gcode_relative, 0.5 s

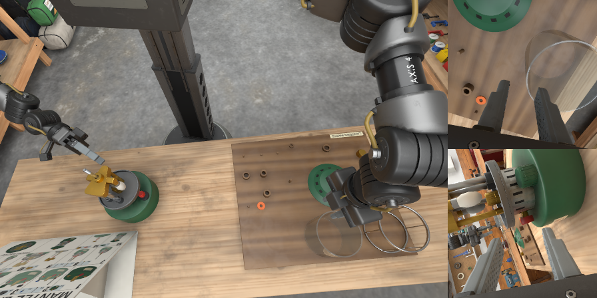R 452 -75 129, 35 88 -31, -12 -29 -95, 46. L 502 623 179, 2 -4 -100, 91 41 1, 31. Base. Camera 651 413 735, -43 -13 -89, -17 98 -6

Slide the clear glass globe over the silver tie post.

T1 G91 G1 X-0.2 Y0.6 Z-4.2
T2 G91 G1 X0.5 Y6.4 Z0.7 A1.0 B0.6 C-0.2 S30.6
